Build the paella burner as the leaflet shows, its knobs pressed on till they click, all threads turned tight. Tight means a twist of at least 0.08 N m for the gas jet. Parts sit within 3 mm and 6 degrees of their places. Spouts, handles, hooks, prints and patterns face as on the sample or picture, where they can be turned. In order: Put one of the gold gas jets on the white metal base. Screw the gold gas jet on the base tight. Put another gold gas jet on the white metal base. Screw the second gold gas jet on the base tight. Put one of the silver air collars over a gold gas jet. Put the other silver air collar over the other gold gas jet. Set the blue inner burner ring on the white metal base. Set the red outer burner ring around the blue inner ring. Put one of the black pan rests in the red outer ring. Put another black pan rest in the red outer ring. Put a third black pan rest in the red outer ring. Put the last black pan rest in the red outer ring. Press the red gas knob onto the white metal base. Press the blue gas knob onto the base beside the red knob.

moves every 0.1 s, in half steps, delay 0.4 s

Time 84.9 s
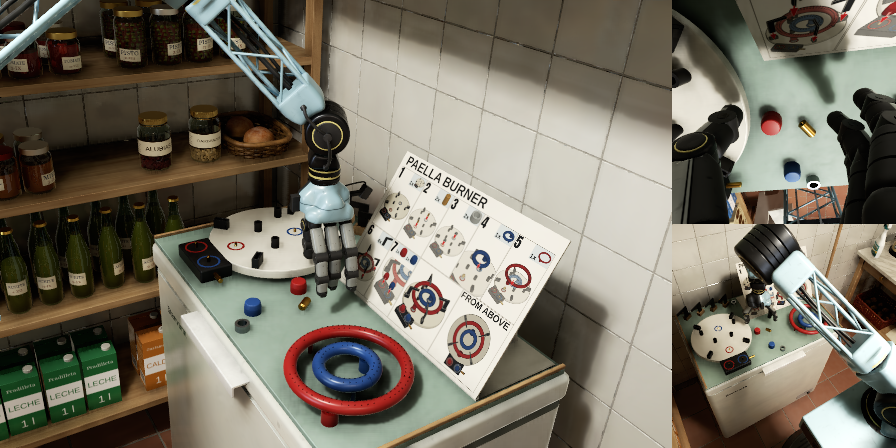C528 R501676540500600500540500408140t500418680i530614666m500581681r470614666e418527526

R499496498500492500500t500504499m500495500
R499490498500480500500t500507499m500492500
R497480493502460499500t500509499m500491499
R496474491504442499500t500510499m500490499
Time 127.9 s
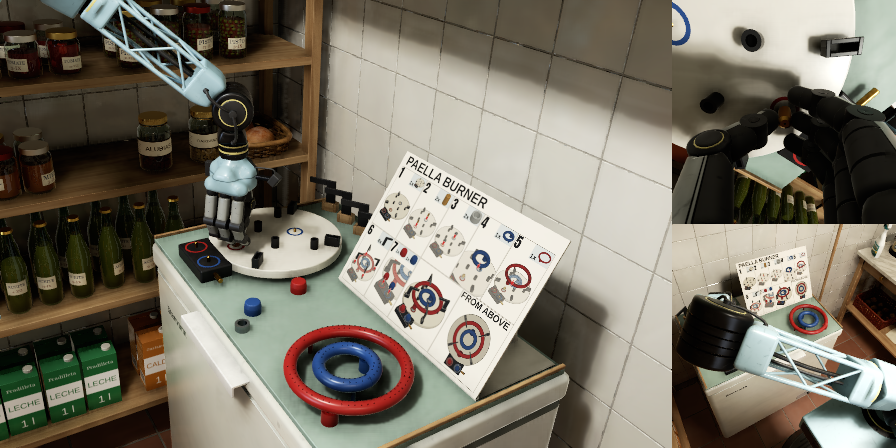C528 R455678570500600499452499412011t500483676i530513677m500517679r470511677e365540547

Rt500502499m500495498
R500500498500498500500t500501500i500500501m500499500r500501500
R500500498500490500500t500500499m500501500
R500500498500462500500t500499500i500501500
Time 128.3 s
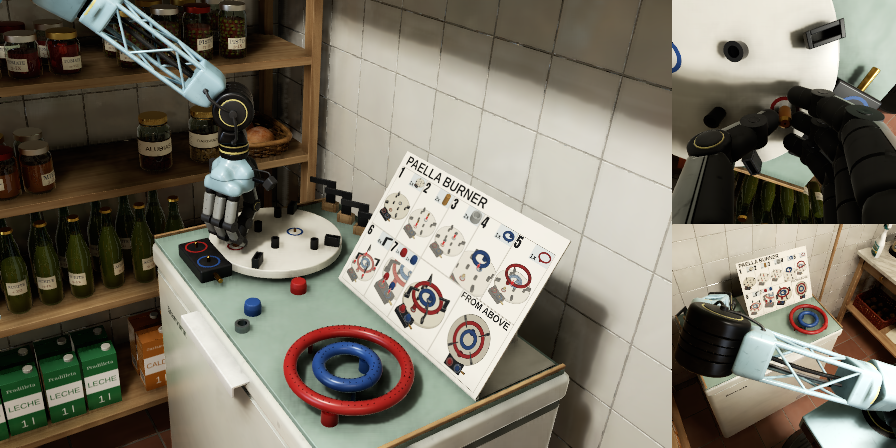C528 R455678570500600500445500417011t500483676i530513677m500517679r470511677e365540547

R500498498500434500500m500501500r500501500e516482492
R500498498500416500500t500499500i500502500m500501500r500502500
R498498500500408500500t500497500i500504500m500503500r500504500
R498498500500406500500t500493499i500507500m500506499r500509500
R500496498500404500500i500507501m500504500r500509501e528470484
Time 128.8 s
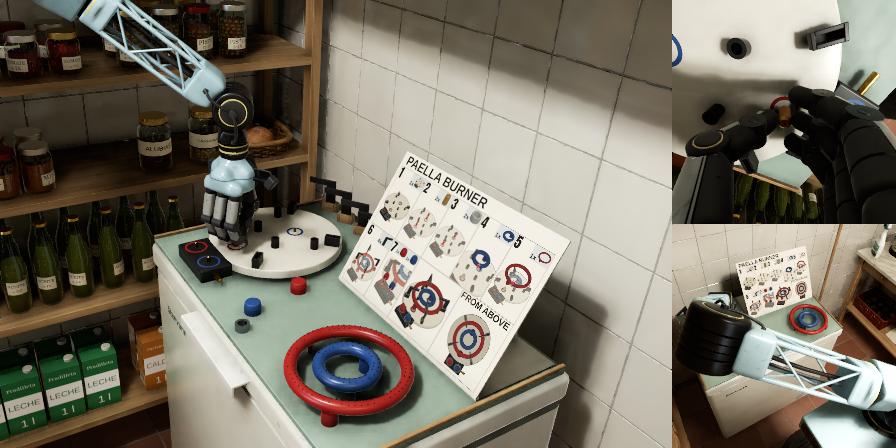C528 R455678570500600499460499409014t500481676i530513677m500518679r470512677e367538546

R500498498500404500500t500496500i500506501m500502500
R500498498500402500500
R500498498500402500500r500502500
R500498498500400500500e536472480
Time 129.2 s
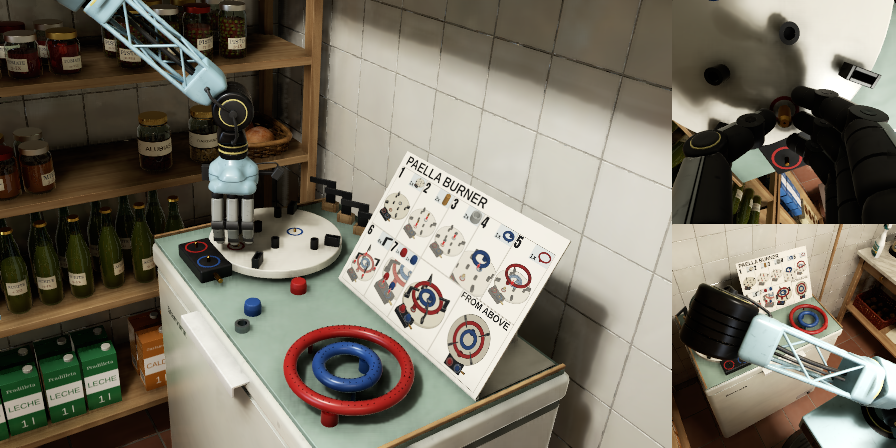C528 R455678570500600500521500402022t500477676i530518677m500522678r470518677e372532543

R500500498498400500500t500501500
R500500498498400500500
R502500499500398500500
R500498498500396502500
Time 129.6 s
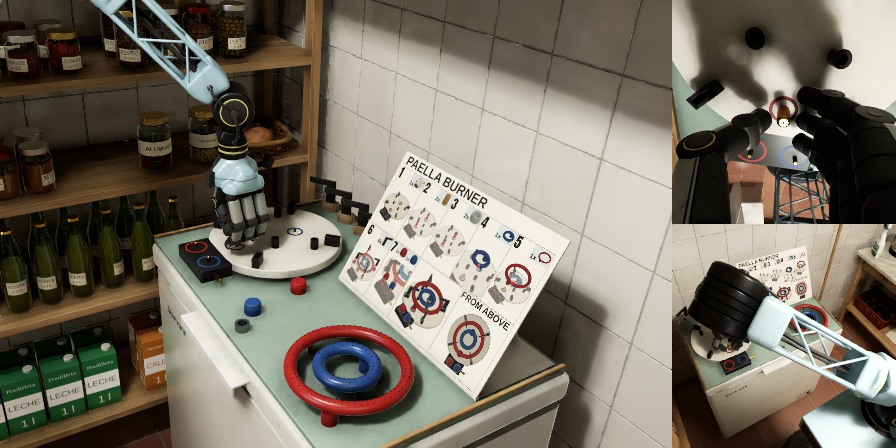C528 R455677569500600500578500437026t500474676i530523678m500523679r470523678e379525539

R500500498500396502500e545476474
R500500500500394500500
R500500498500392500500
R502498499500388500500
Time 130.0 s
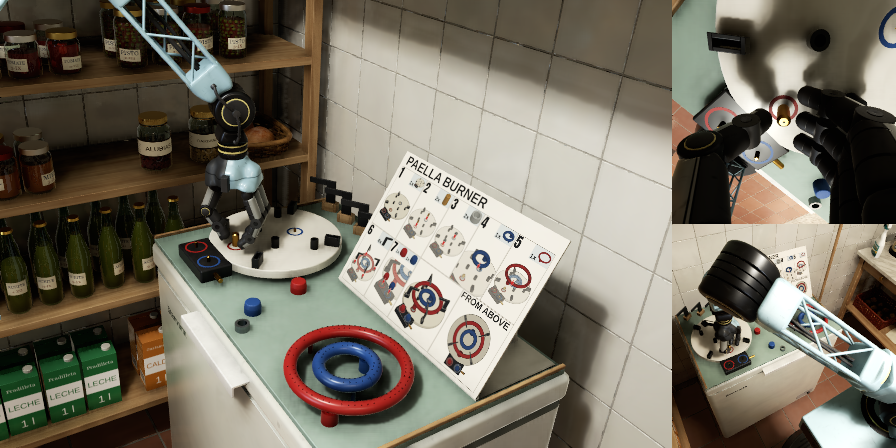C528 R455677569501600500600499503025t500475676i530523678m500523679r470523678e388520534

R502498500500386500500
R500500500500384500500e550486471
R500500500500384500500
R500500498498382500500
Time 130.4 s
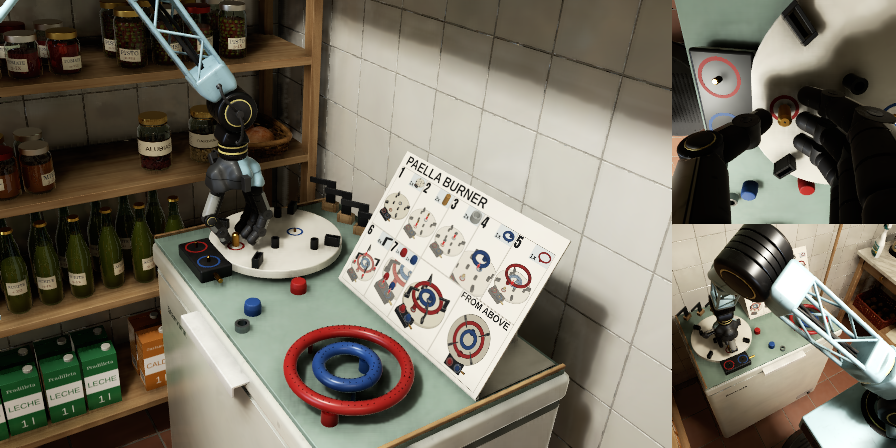C528 R455677569500600500571499570025t500475676i530523678m500523679r470523678e398516528

R502500500498380500500
R502500500500378500500
R500500500500378502500
R500500500500376502500e553500465
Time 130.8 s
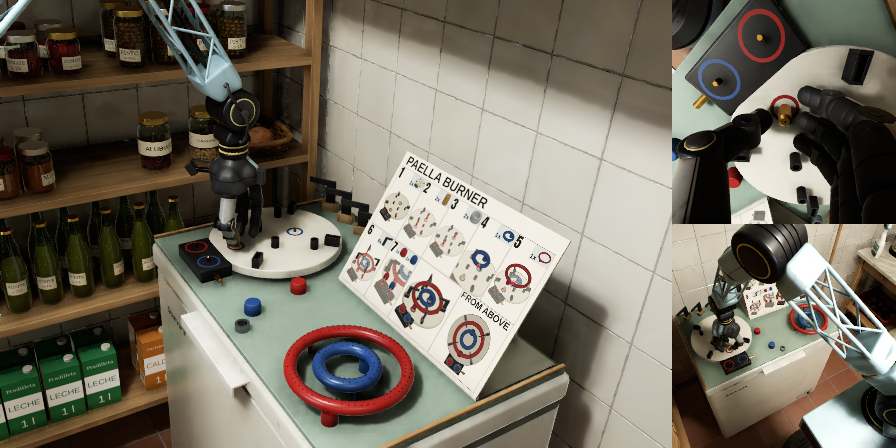C528 R455677569500600500488500599025t500475676i530523678m500523679r470523678e408513522

R500500500500376500500
R500500502500376500500
R500498500500378500500
R502500500500388500500
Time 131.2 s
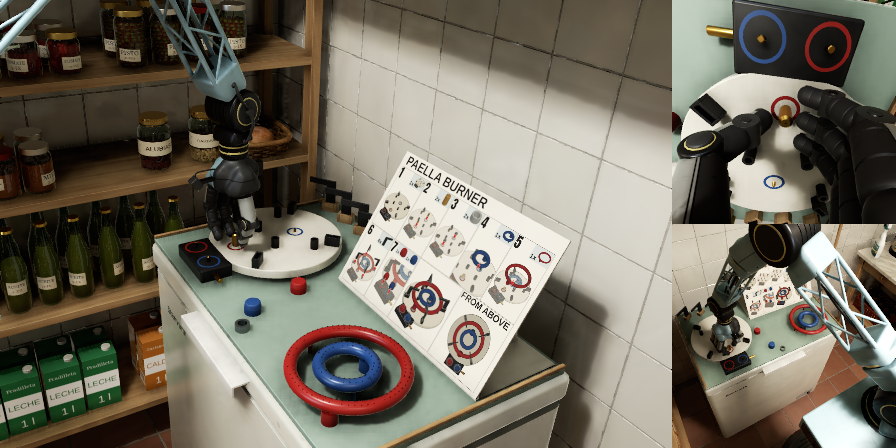C528 R455677569500600500417500556025t500475676i530523678m500523679r470523678e420512515

R500500500500402500500
R498500500500432500500
R500500500500466500500
hold
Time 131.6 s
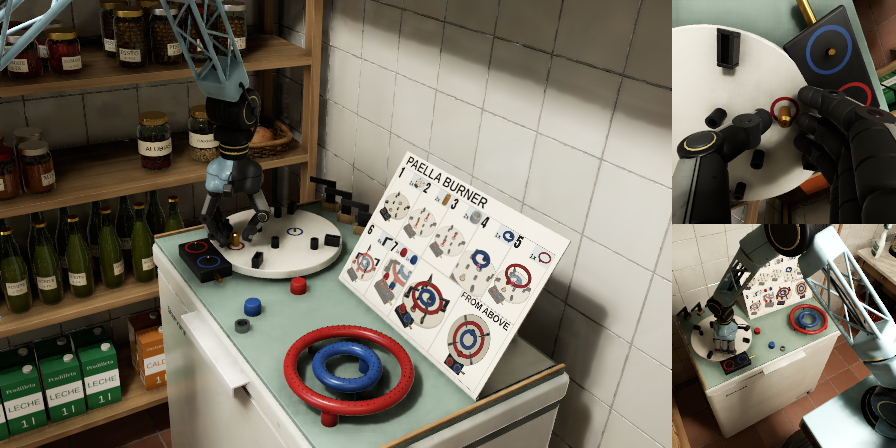C528 R455677569500600500401500485025t500475676i530523678m500523679r470523678e430513508

hold
hold
Rt500502500i500498500m500497500r500498500
R500500502t500505500i500495500m500494500r500495500
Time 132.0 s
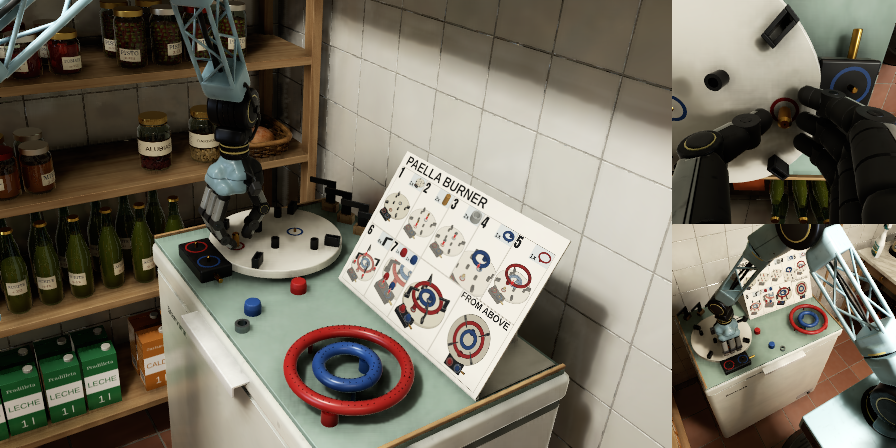C528 R455677569500600500415500447025t500475676i530523678m500523679r470523678e434514505

Ri500495500m500494500
R500500502500506500500t500505500i500495500m500494499r500495500
R500498500500534500500t500505500i500495500m500499499r500495500e480496514
R500498500500568500500t500505500i500496500r500495500
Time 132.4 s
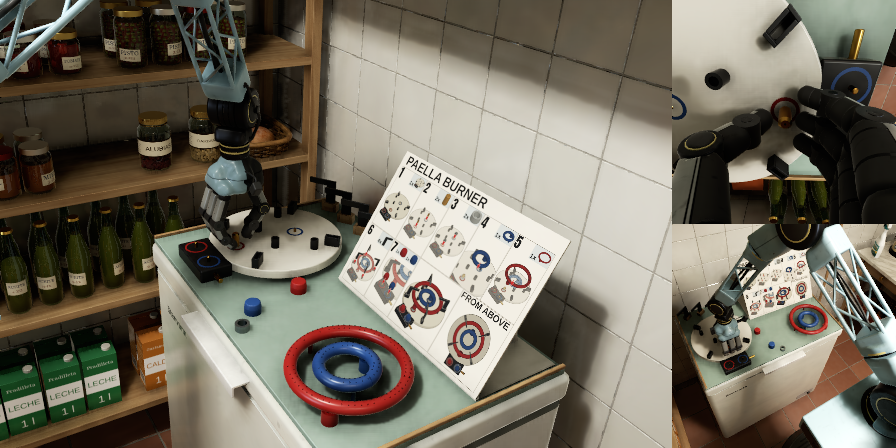C528 R455677570500600500415500447021t500477676i530521678m500521679r470521678e434514505

R500500500500596500500t500502499i500499499m500496499r500500499
R500500498500612500500t500507496i500498498m500493498r500498498
R500500498500620500500t500512494i500495497m500491497r500496497e446494537
R500500498500624500500t500512494m500491497
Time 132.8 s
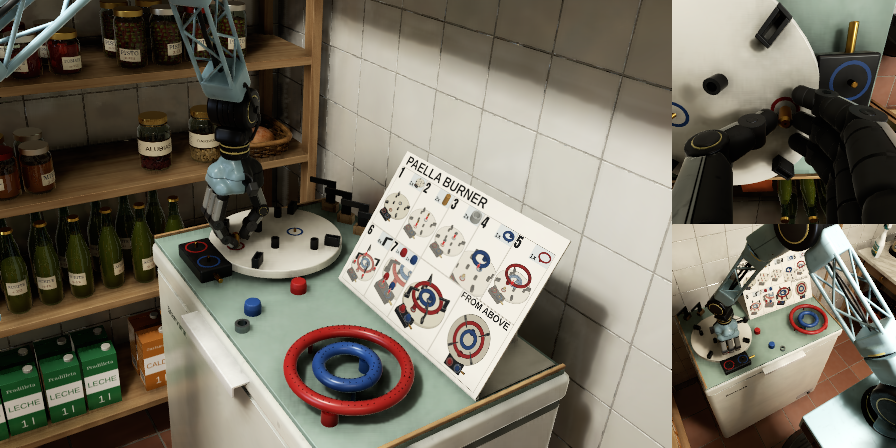C528 R455677570500600500405500467014t500482676i530515678m500519678r470515678e431513507

R500498500500626500500t500512495i500496499m500490497r500496499
R500498500500626500500e442500538
R500498500500622498500t500511496
R500498502500620498500i500499500m500489497
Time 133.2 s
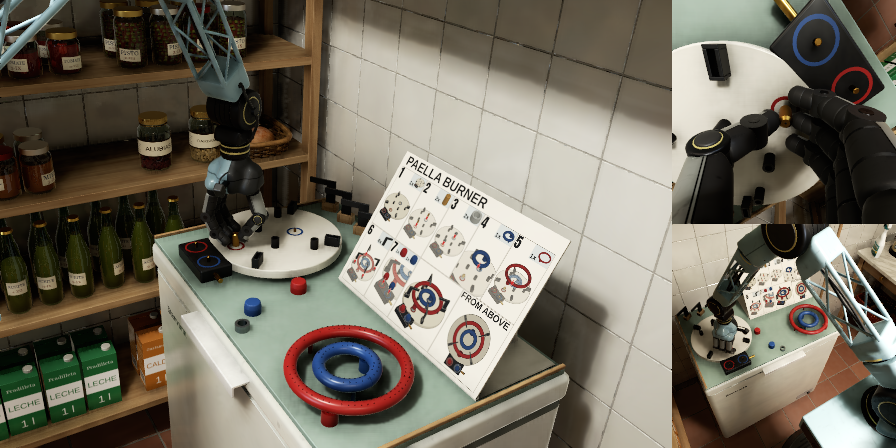C528 R455678570499600500411499546010t500484674i530511675m500518678r470512675e421513514

R500498502500620500500
R500498502500620500500t500512495i500499500r500499500
R500500502500618500500m500489496e440514537
R500500502500616498500
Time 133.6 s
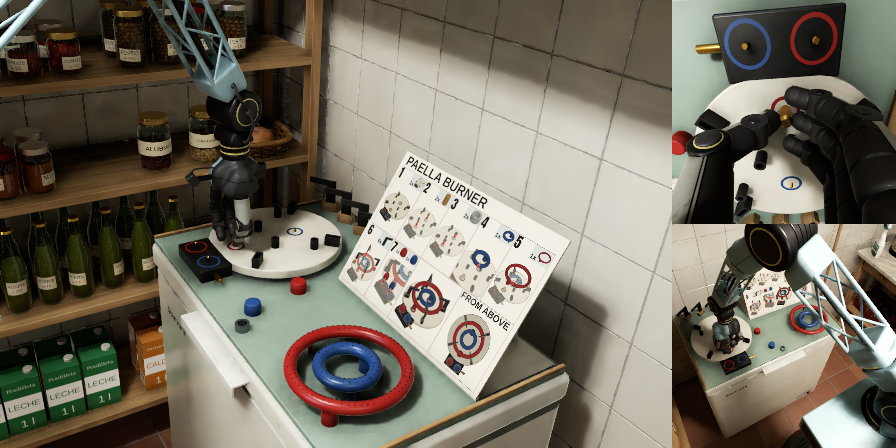C528 R455678569500600500477500597010t500484675i530509675m500518678r470510675e410513521

R501498502500614498500t500513495i500499500
R501498502500610500500
R501500502500608500500e447524533
R502500500500606500500
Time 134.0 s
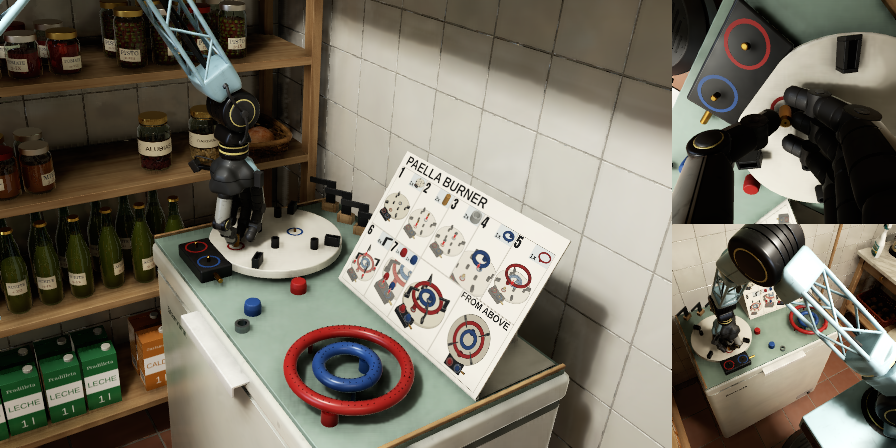C528 R455678569500600501556500583010t500484675i530508675m500517678r470509675e399515528

R502500500500606500500
R502500500500604500500m500489496e450530527
R502500500500602500500
R502500500500600500500
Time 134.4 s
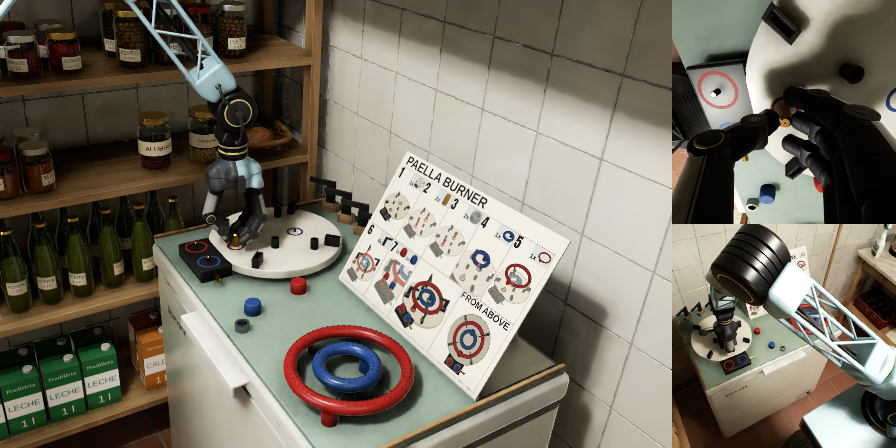C528 R454678569500600500598500522010t500484675i530507675m500517678r470509675e389520534

R504498501500600500500m500487496r500499500
R504500499500600500500i500499500e457534525
R502500499498600500500
R502500499498598500500
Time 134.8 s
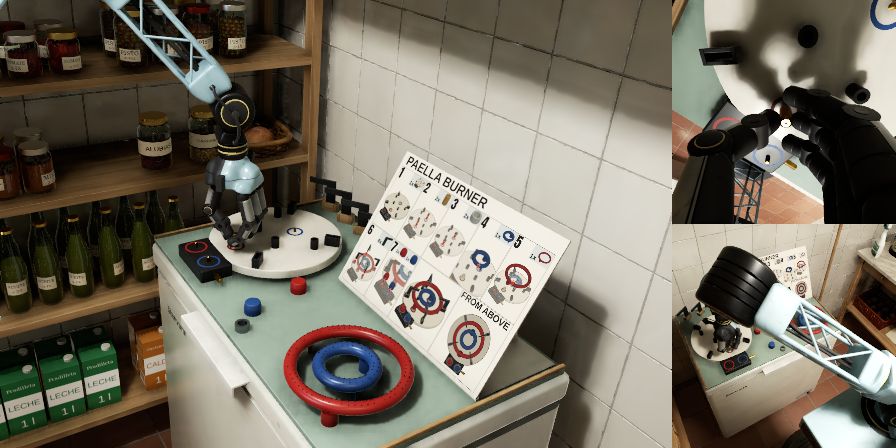C528 R454678570500600500588500453010t500485675i530507675m500518679r470509675e380525539

R502500499500596500500t500511495
R503500497500594500500t500510496i500501501r500500501e470530515
R503500497500594500500
R500500498500592500500t500510496m500488496
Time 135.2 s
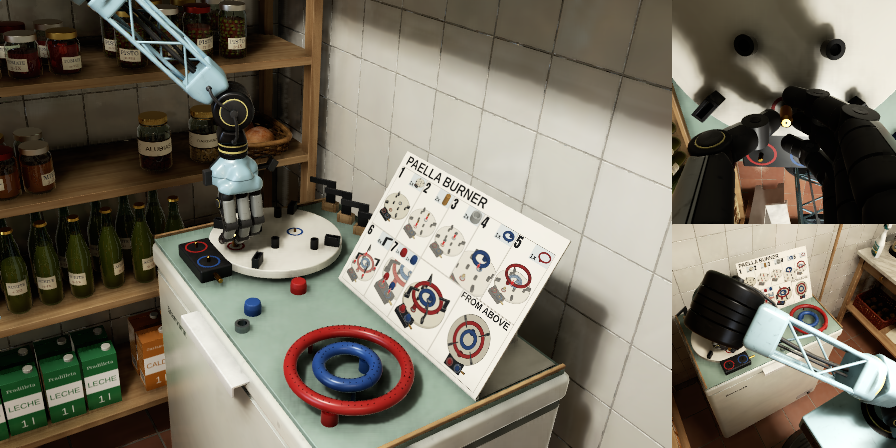C528 R454678570500600499530499405010t500485675i530507675m500518679r470508675e372532543

R500500498500590500500t500509496i500501500r500501500e474528513
R500500498500570500500t500508497m500489496r500502500
R500500498500536500500t500507498i500502501m500490497
Rt500506498r500502501
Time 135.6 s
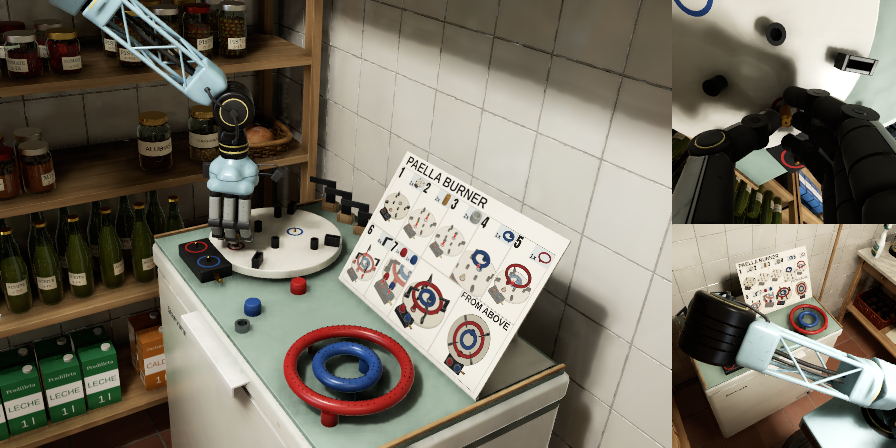C528 R455678570500600500474499403010t500485675i530508676m500518679r470508676e367537546

R499500498500500500500t500507497i500501500m500489496
Rt500507497
Rt500506498m500490497
Rt500505498m500493498
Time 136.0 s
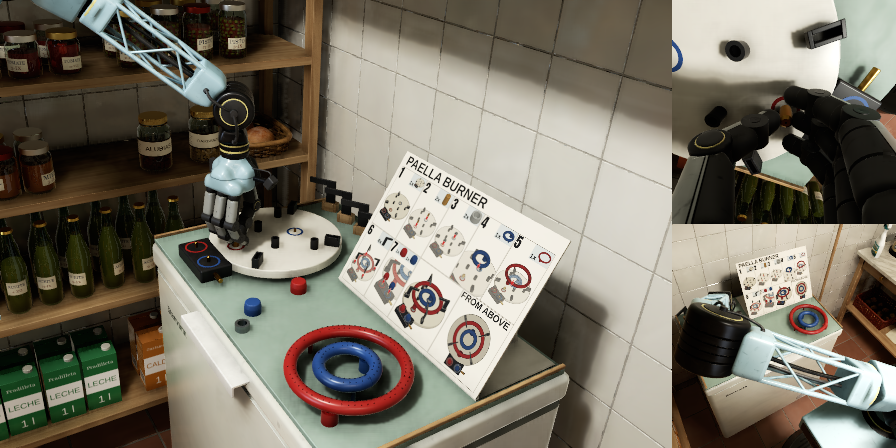C528 R455678570499600500445499417011t500484676i530509677m500518679r470510676e365540547

Rt500502499m500498499
R500500498500492500500t500500499m500501500
R500500498500466500500t500499500i500501500r500501500
R500500500500436500500i500502500m500501500r500502500e514482493
R500500500500416500500t500499500m500501500
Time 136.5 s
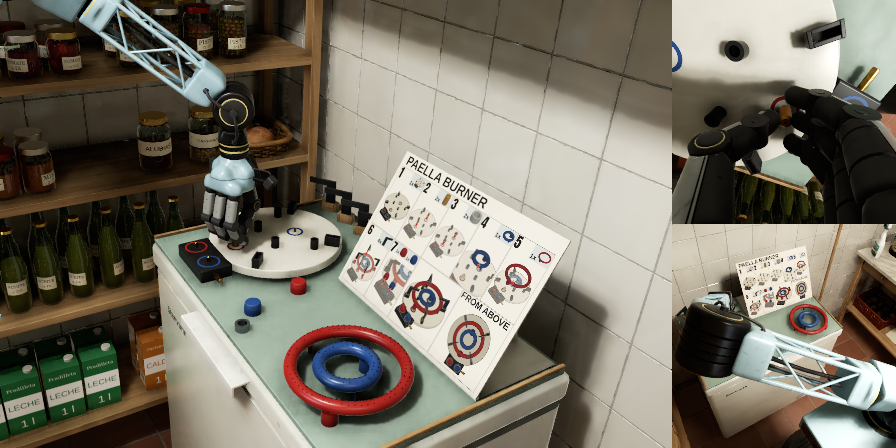C528 R455678570500600499445499416011t500483676i530509676m500518679r470511677e365540547

R498500500500408500500t500497500i500504500m500503500r500504500
R499498498500406500500t500493500i500509501m500506500r500508501e526470486
R500498498500406500500i500510501m500504499r500509501
R500498500500404500500i500508501m500502499r500507501
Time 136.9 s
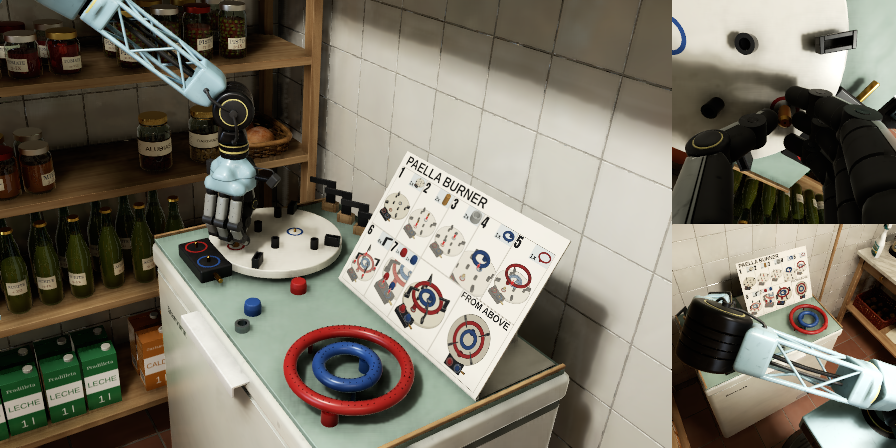C528 R455678570500600499479499402015t500481676i530511676m500520679r470512677e367537546

R500500500500404500500i500505501m500500499e533470481
R502498499500404500500
R500500498500404500500r500501500
R500498500500402500500e538470480
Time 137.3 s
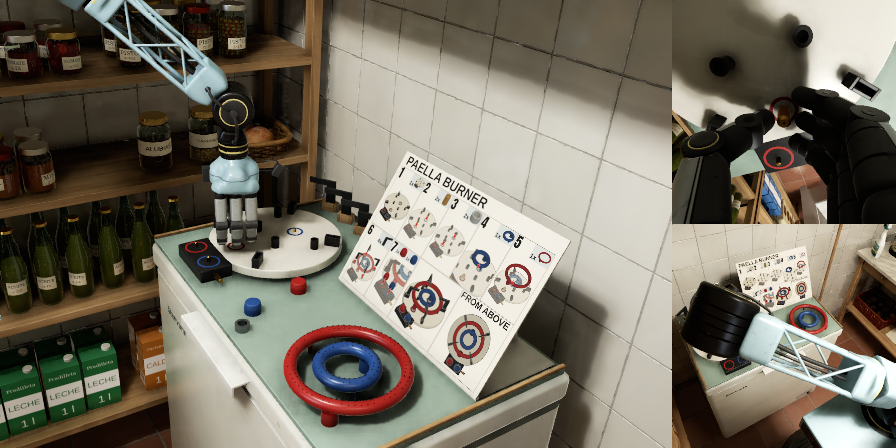C528 R454678570500600499535499407024t500476676i530519677m500524679r470520678e373531543

R500500498500400500500
R499500498498398500500
R500500498498396500500
R502498499500396500500e545476474
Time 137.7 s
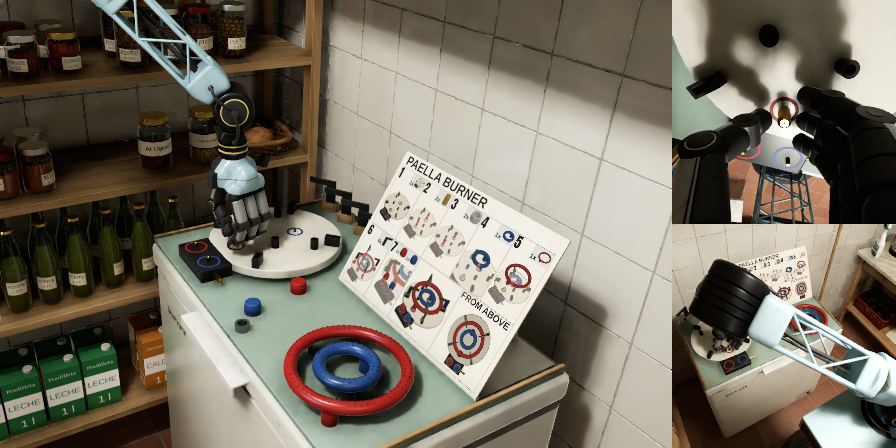C528 R455678570501600500586500449025t500475676i530522678m500523678r470522678e380525539

R502498499500394502500
R500500498500392502500
R500500500500390500500
R500500500500388500500
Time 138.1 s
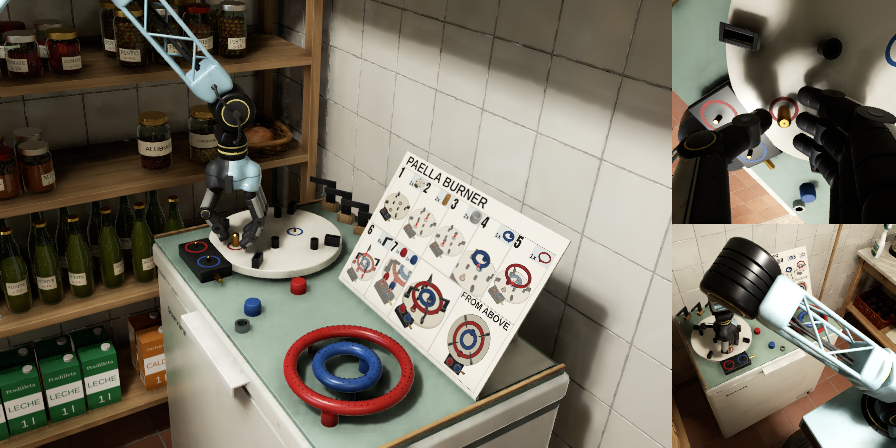C528 R455678570501600500598499518025t500475676i530522678m500524678r470523678e389520534

R500498500500384500500e550484469
R502500499500382500500
R502500499500382500500
R502500500498382500500
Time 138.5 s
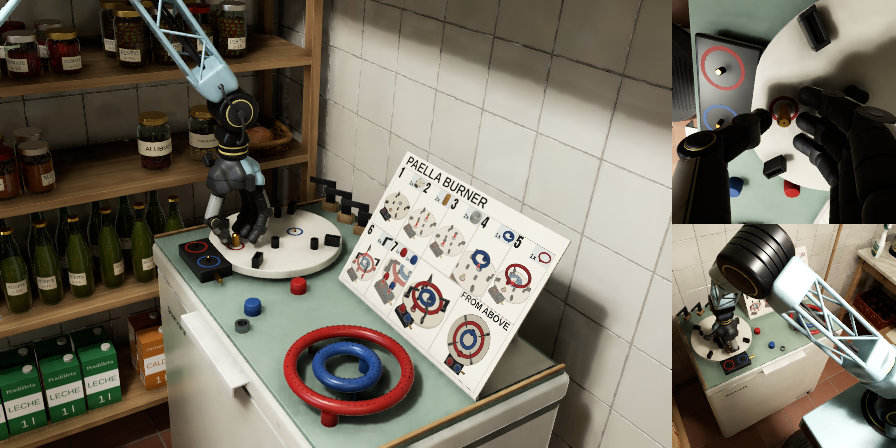C528 R455678570501600501560499580025t500475676i530522678m500524678r470523678e400515528

R500500500498380500500
R500500502498376501500e553496467
R500500500500376502500
R500500500500376502500
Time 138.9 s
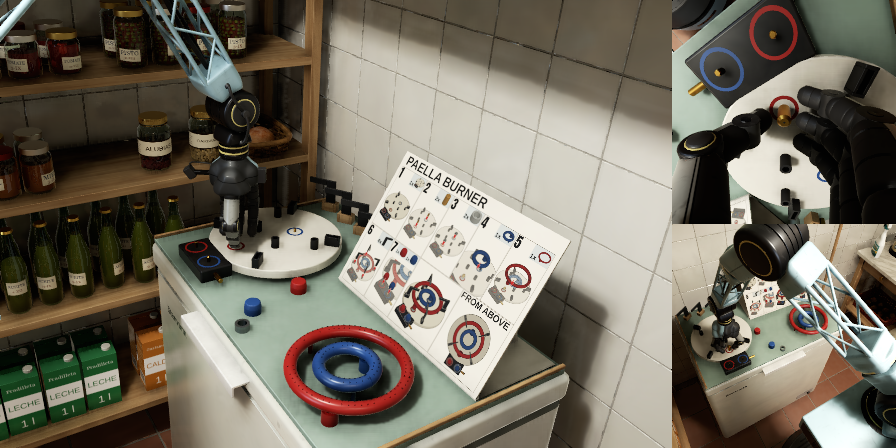C528 R455678569500600501482499598025t500475676i530522678m500524678r470523678e410513521

R500500500500376500500e551502465
R500498500500378500500
R500500500500386500500
R500500500500398500500
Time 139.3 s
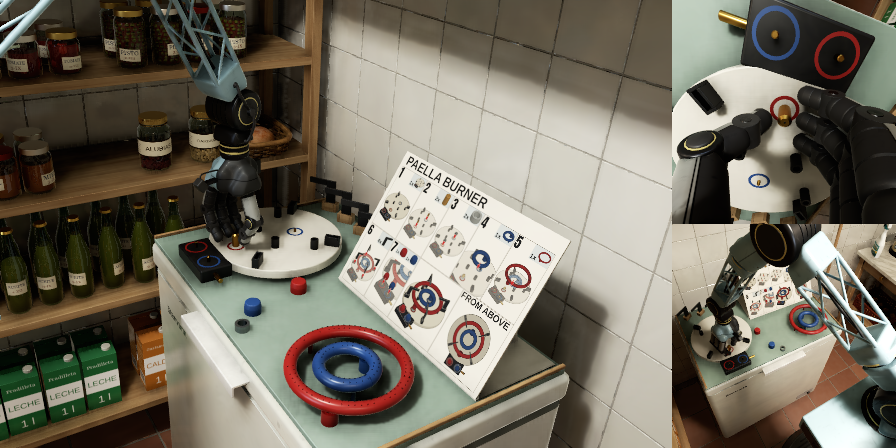C528 R455678570500600500409500541025t500475676i530522678m500524678r470523678e421513514

R500500500500424500500e532506479
R500500500500460500500
hold
hold
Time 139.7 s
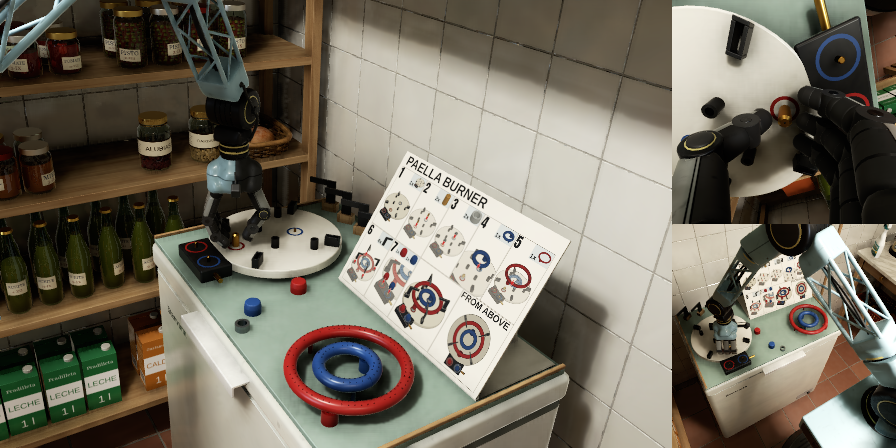C528 R455678570500600500404500471025t500475676i530522678m500524678r470523678e431514508

hold
Rt500502500i500499500m500499500r500499500
Rt500505500i500496500m500495500r500496500
Rt500505500m500492500r500495500
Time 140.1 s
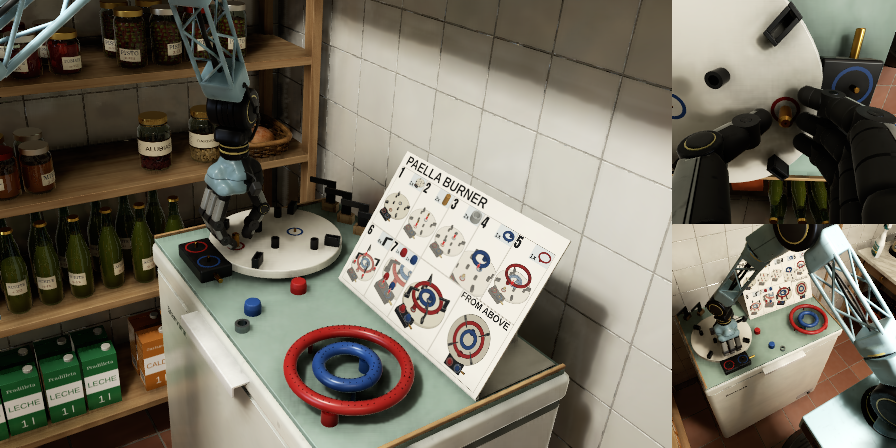C528 R455678570500600500415500447025t500475676i530522678m500524678r470523678e433514506

Rt500505500i500496500m500495500r500495500
Rt500505500i500496500m500499500r500495500
Rt500505500i500496500m500501500r500495500
R500500500t500501500i500501500m500499500r500501500
Rt500504498i500499499m500495499r500499499
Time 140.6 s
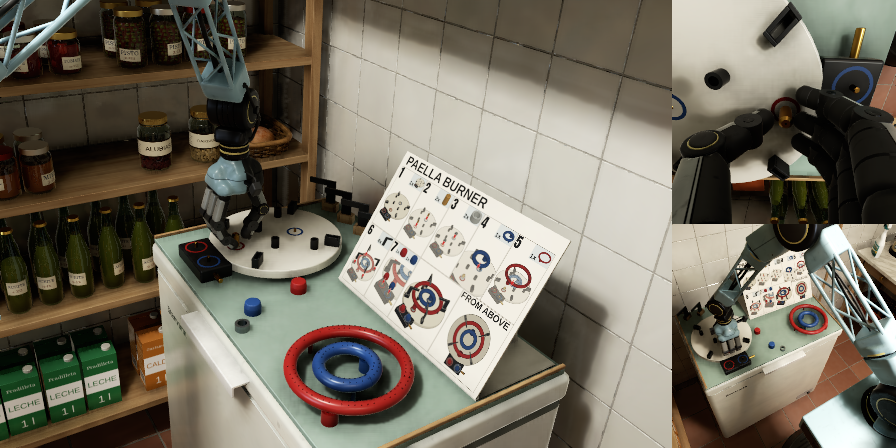C528 R455678570500600500415500448017t500479676i530519678m500519678r470519678e433514506

Rt500509495i500496498m500492497r500496498
Rt500514494i500493498m500491497r500493498
R500500500500502500500r500495498
R498498500500530500500m500490497r500496499
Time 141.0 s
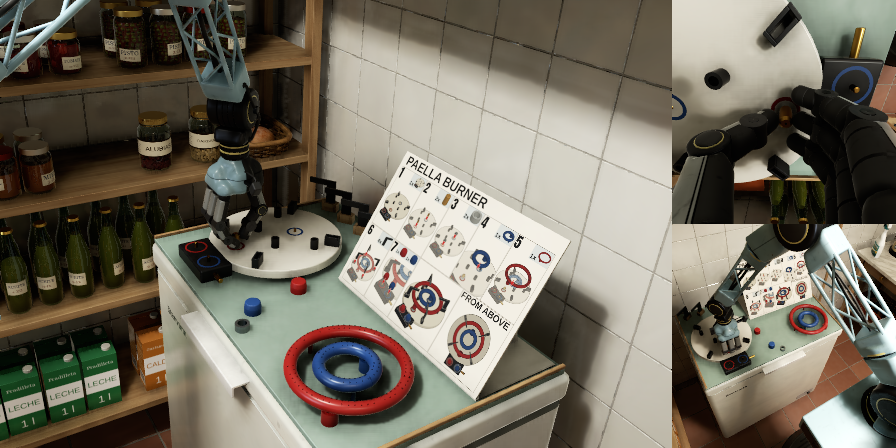C528 R455678570500600500415500448012t500483676i530516677m500518678r470515677e433514506

R499498498500564500500t500512495i500498499
R499498498500594500500m500489497e459492527
R498498500502612500500
R498498500502622500500i500499500m500488496
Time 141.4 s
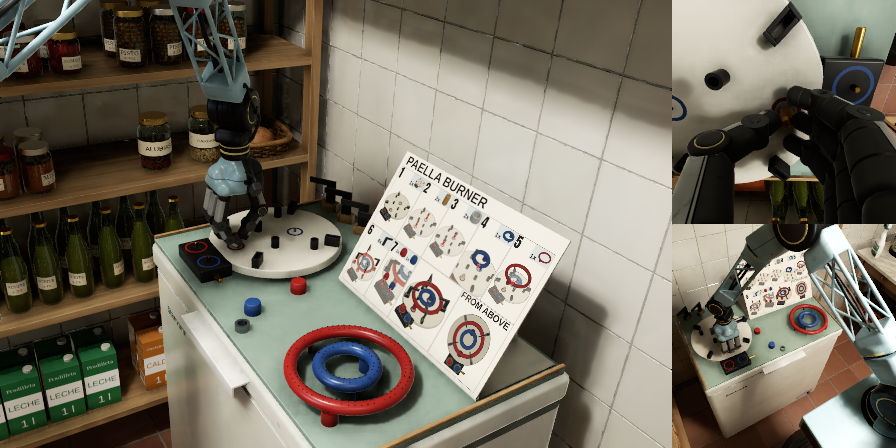C528 R455678570500600500411500454010t500485675i530510676m500519678r470510675e432514507

R498498500500626500500e442496538
R498498500500626500500
R498498501500626500500t500512495r500499500
R498498501500624498500
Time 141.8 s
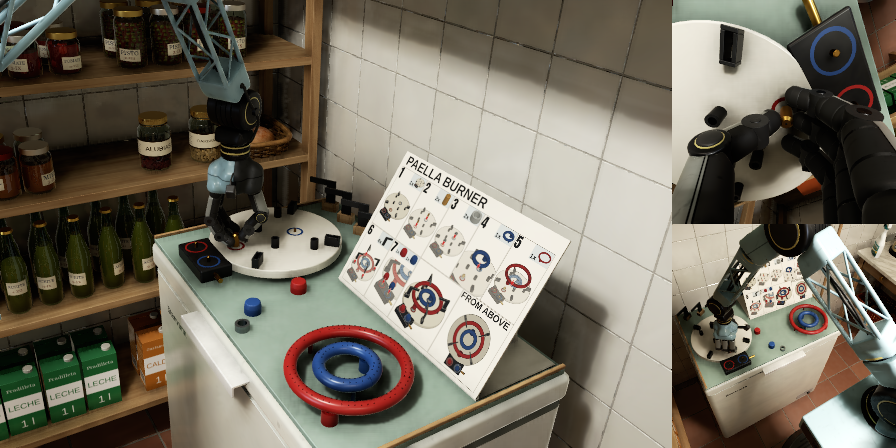C528 R455678569499600500406499534010t500485675i530509675m500519678r470508675e424513512

R498498501500622498500e435506540
R497498503500622498500
R499498504500622500500
R499498504500620500500t500513495
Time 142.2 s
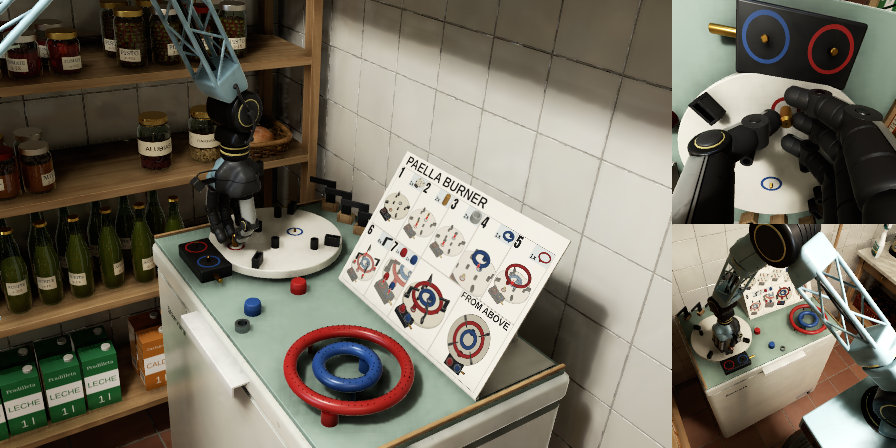C528 R455678569499600500455499589010t500485675i530509675m500518678r470508675e414513519

R501498504500618500500e440516537
R501498504500614498500m500488496
R501498504500612498500
R501498502500610498500t500512495
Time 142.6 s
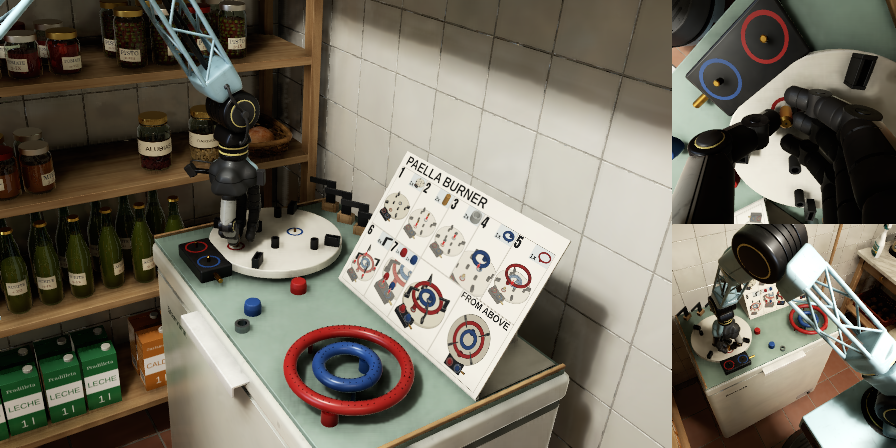C528 R454678569499600500535500594010t500485675i530509675m500518678r470507675e402515526

R503498503500608500500m500489496r500501500e448526531
R503498503500608500500t500511495
R503498503500606498500t500510496i500501501
R504498501500604498500
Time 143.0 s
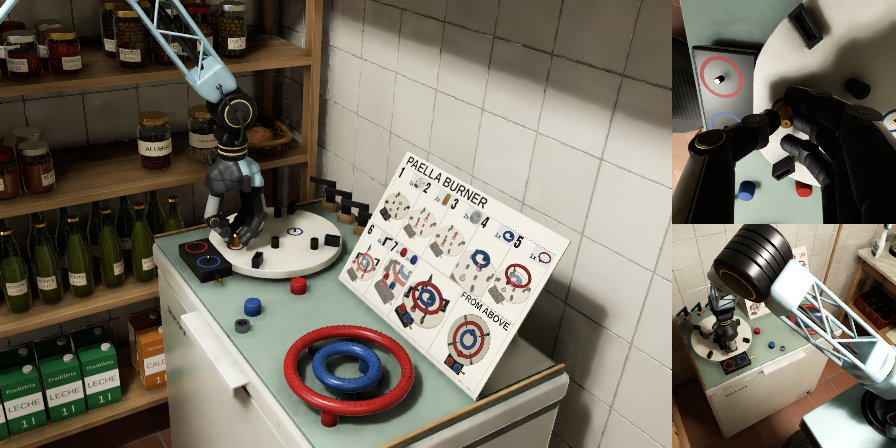C528 R454678569500600500591500542010t500485675i530509675m500518679r470507675e391519533

R504498501500600498500e455530524
R504498501500600500500
R502498499500598500500e458534523
R502498499500598498500
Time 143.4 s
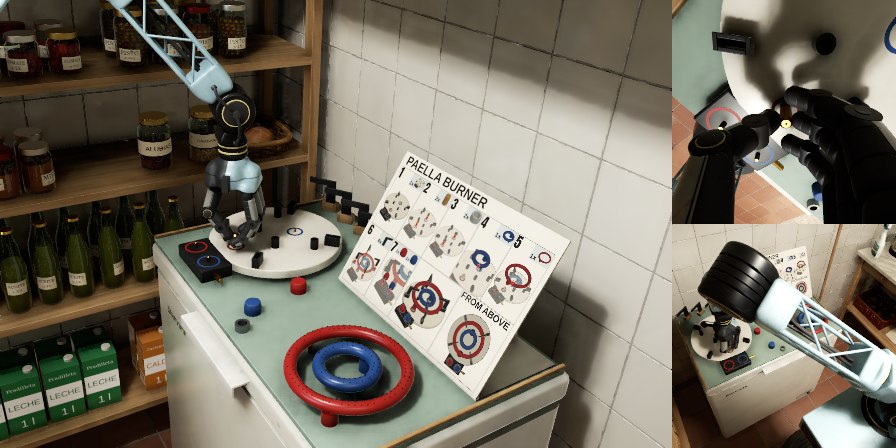C528 R454678570500600500596500471010t500485675i530510676m500518679r470508675e382524538

R502498499500596498500i500499500
R502498499500596500500
R502498499500596500500e469532517
R500498498500594500500
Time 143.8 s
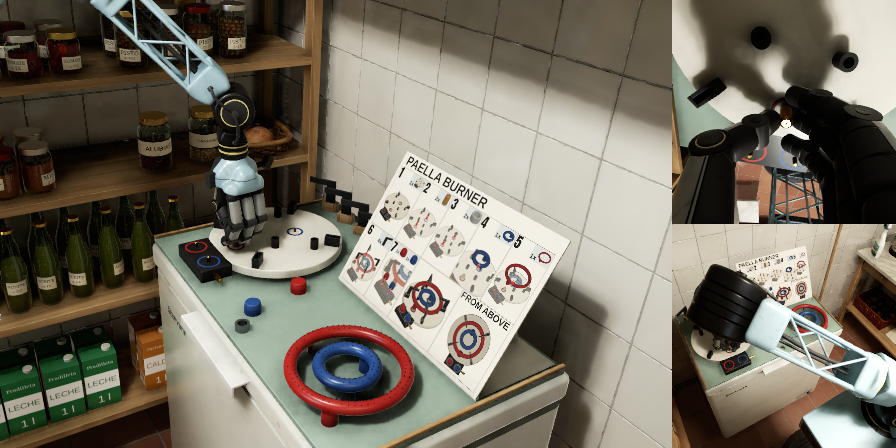C528 R454678570500600500556500417010t500485675i530510676m500518679r470508675e374531542

R500500498500592500500e470532515
R501500496502590500500t500509497i500501500m500489497r500501501
R499498498500576500500t500508497
R499498498500544500500
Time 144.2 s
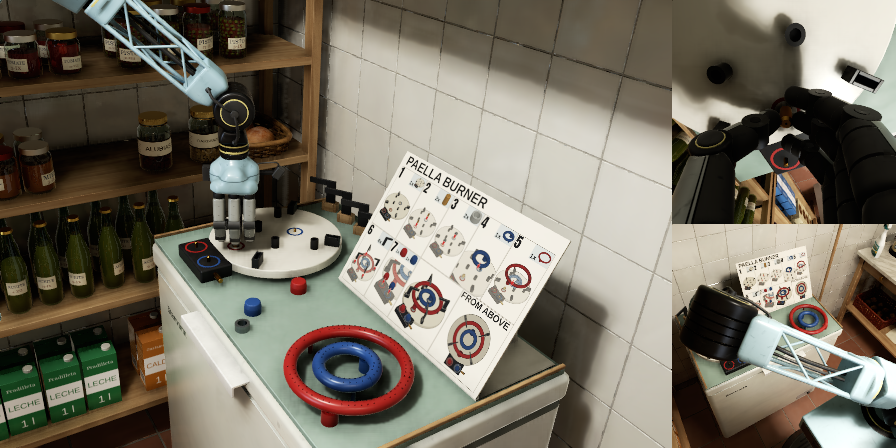C528 R455678570500600499493499400010t500485675i530509676m500518679r470508675e368537546

R499500498500516500500t500508497i500501500m500490496
Rt500507497m500491496r500501500
Rt500506498i500502501m500491497
Rt500505498m500493497
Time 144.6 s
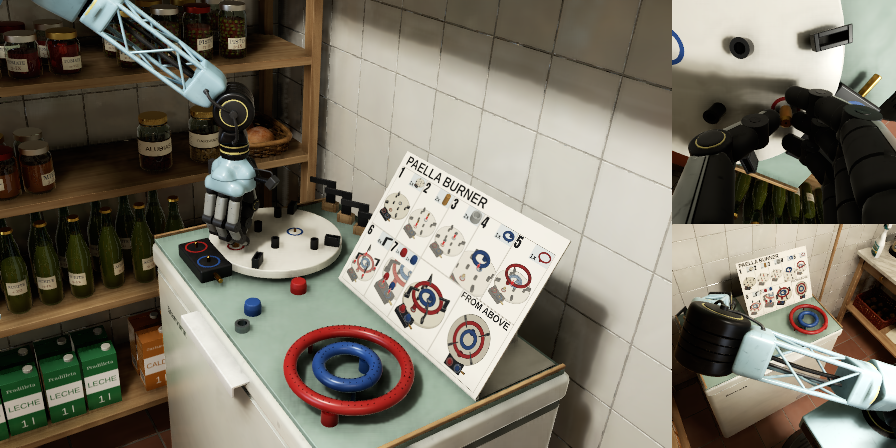C528 R455678570500600500446500416010t500484676i530510676m500518679r470509676e365541548

R498500500500498500500t500502499i500501500m500497499
R498500500500496500500t500500499i500499499m500501500
R498500500500472500500t500499500i500500499e502496499
R498500500500442500500m500501500r500501500
R499500498498418500500t500499500i500502500m500501500e544452478
R501500496498406500500t500498500i500503500m500502500r500503500e584418456
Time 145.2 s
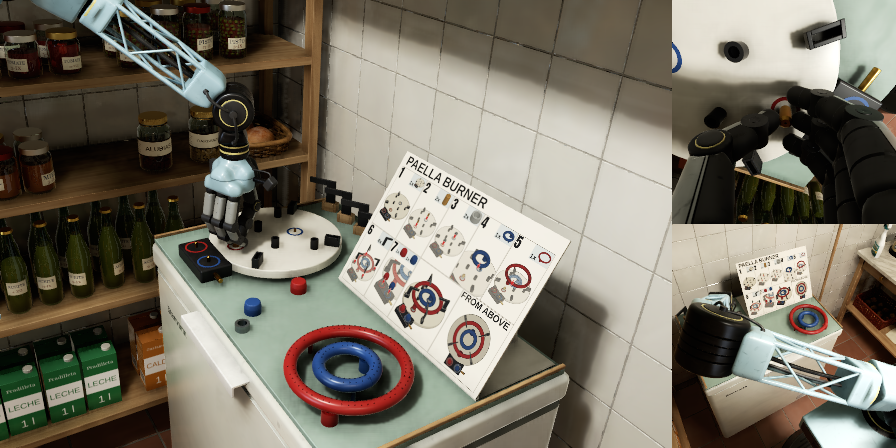C528 R455678570500600500445500416012t500483676i530511677m500518679r470510676e365541547

R502496499500400500500t500494500i500507501m500505500r500508501e599414447
R502496500502400500500t500492499i500509501r500510501
R498498501500400500500i500508501m500502499r500509501
R498500500500398500500t500497500i500505501
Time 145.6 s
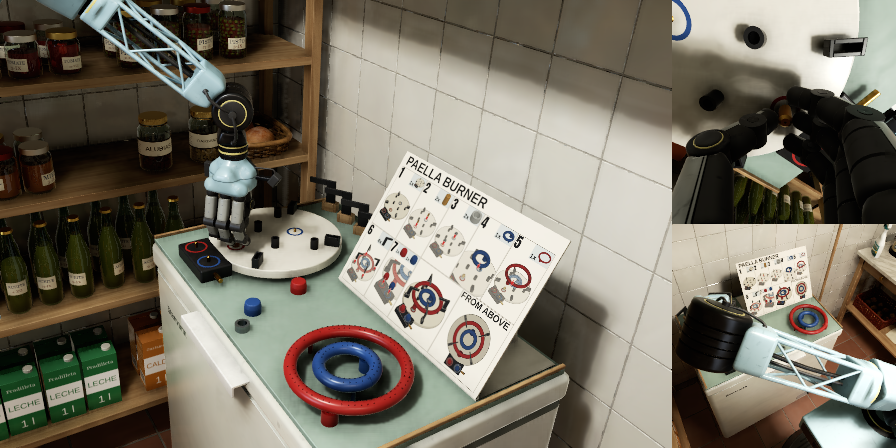C528 R454678570500600499483499401015t500481676i530512676m500520679r470511676e373532543

R500498498500396500500
R503498497500394500500t500501500
R500500498498394500500t500501500i500501501
R500500500498392500500
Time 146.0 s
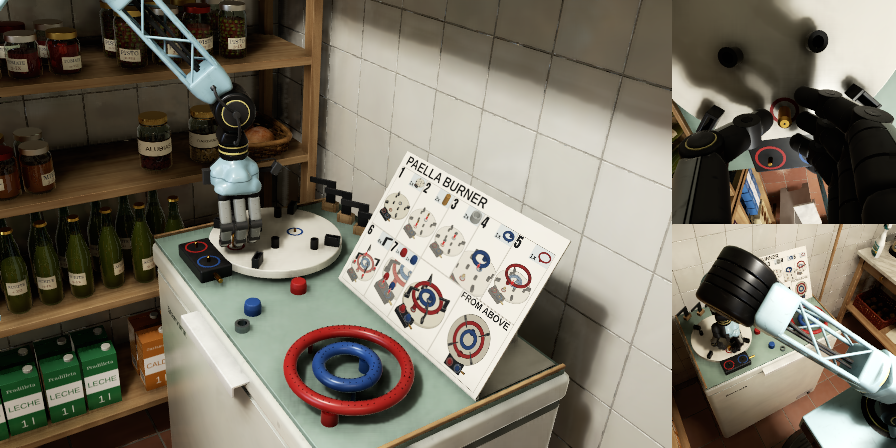C528 R454678570501600500559499419026t500474675i530521677m500523678r470521677e386522536

R500500498500388502500
R502498499500386502500e552482469
R501500496500386502500
R500500500500384500500
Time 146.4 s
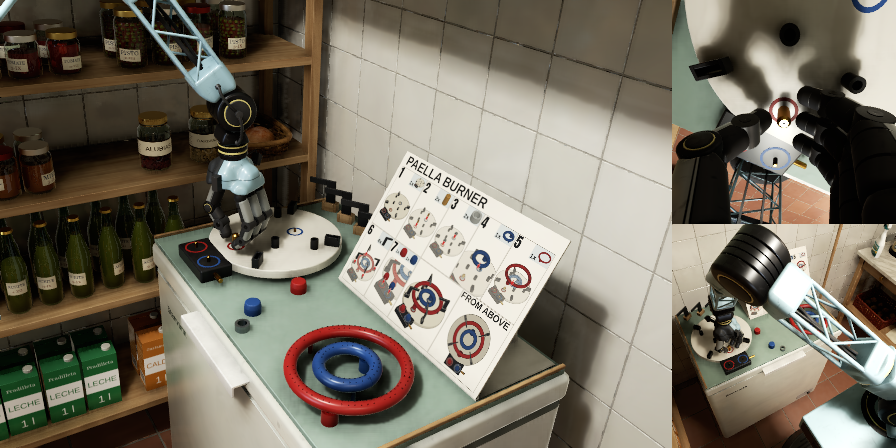C528 R455678570501600500596499470026t500474676i530523678m500523678r470522678e395517530

R500500500500382500500
R502500499500382500500
R500500500500382500500
R500500500500386500500
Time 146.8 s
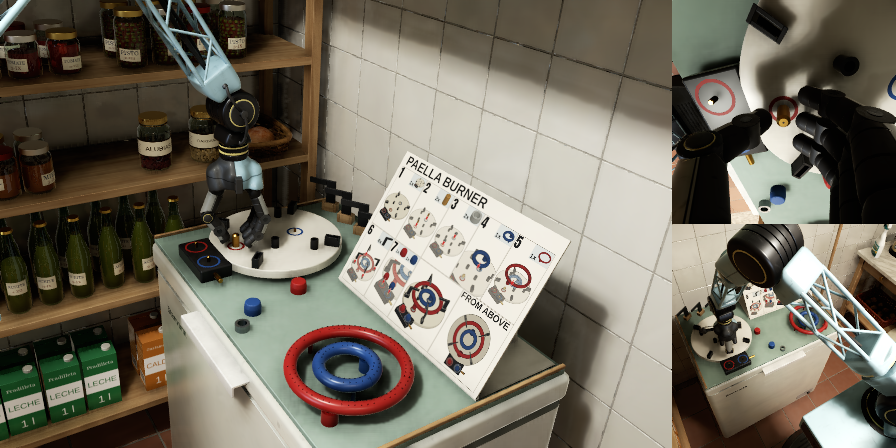C528 R455678570500600500588500547025t500475676i530523678m500523678r470522678e406514524

R500498498500398500500
R502500499500422500500
R502500500500458500500
hold
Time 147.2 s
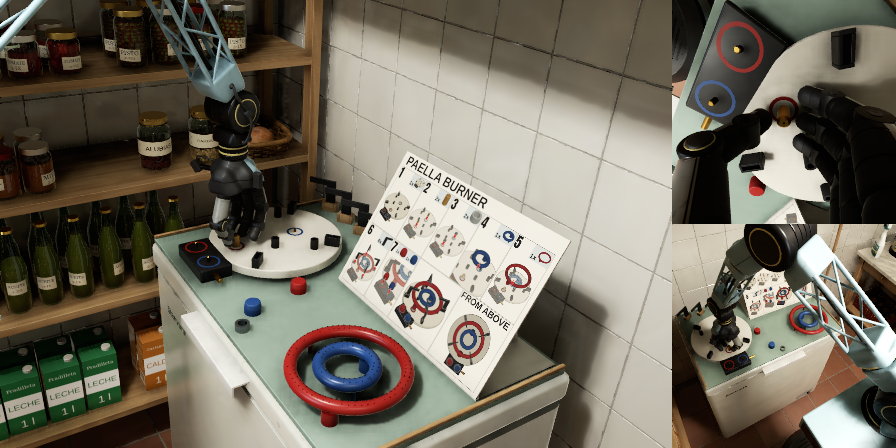C528 R455678570500600501525499597025t500475676i530523678m500523678r470522678e417512517

hold
hold
R499500498t500501500i500498500m500499500
R497500497t500504500i500495500m500496500r500497501
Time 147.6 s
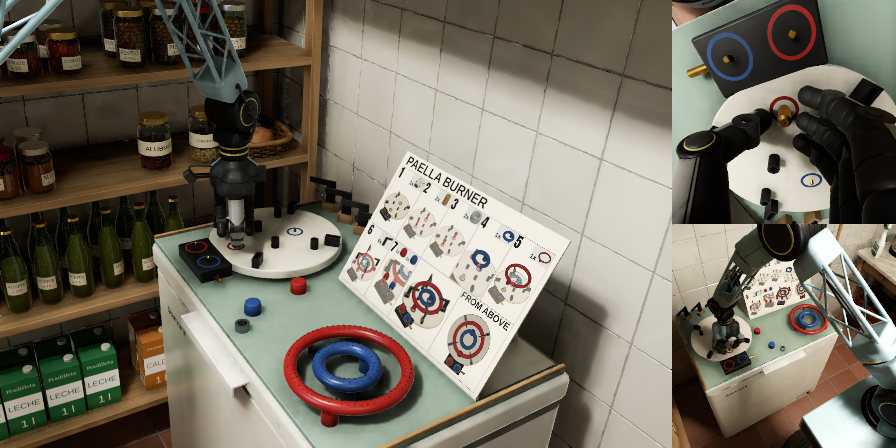C528 R455678570500600501479499598025t500475676i530523678m500523678r470522678e422512514

Rt500505500i500495500m500492500r500496501
R498498500500504500500i500494500m500495500r500496500
R500498500500532500500t500505500i500494500m500495500r500494500
R500500500500564502500t500505500m500500499r500494500e466502523
